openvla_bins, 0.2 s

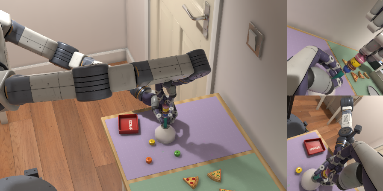R 73 18 1563, 1 77 64, -68 -46 57, 5, tips 15 36 124, 23 56 125, 6 57 125, -10 43 56, -22 42 51. L 74 83 1626, 10 78 -62, -99 8 -7, 6, tips 15 -35 125, 24 -56 126, 6 -57 125, -10 -43 56, -22 -42 51. Camera 1973, -1 -77 -63

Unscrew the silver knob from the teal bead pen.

128 128 128 129 129 129 0 127 121 131 129 131 129 128 131 130 128 128 128 128 128 128 128 128 128 128 128 128 0 128 128 128 128 128 128 128 128 128 128 128 128 128 128 128
